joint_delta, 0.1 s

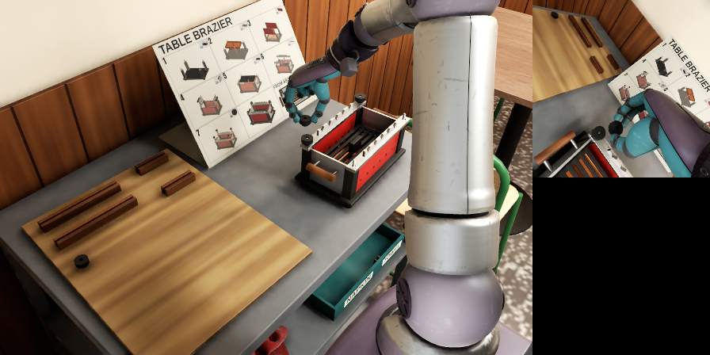R joints 42 32 -2 87 45 56 -96, 514 -269 170, 0 0 -100, 88 47 0, 18, tips 14 29 124, 23 63 125, 6 61 125, -10 43 56, -22 42 51. Torso joints 679. Base. Camera -30 397 738, 53 -54 -65, -71 -70 0

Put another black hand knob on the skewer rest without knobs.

R553518460475520519492485t501513497i499492497m500496498r500500500l500500500
